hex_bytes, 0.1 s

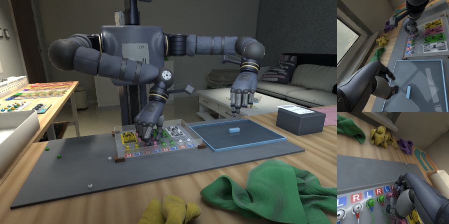R -51 298 595, 0 100 0, -46 0 -89, 12, tips 17 28 107, 18 66 108, 7 44 74, -10 40 66, -22 39 59. L 233 219 681, -1 100 0, 54 0 84, 7, tips 15 -31 125, 16 -63 126, 6 -43 74, -10 -40 66, -21 -39 59. Base. Camera 324, -1 30 95, 100 2 0

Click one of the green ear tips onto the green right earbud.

7C382C77E8008007C7E0B800800800800800800800800800800800800800800800800800800800800800ED3800800800800800800800800800800800800800800800800800800
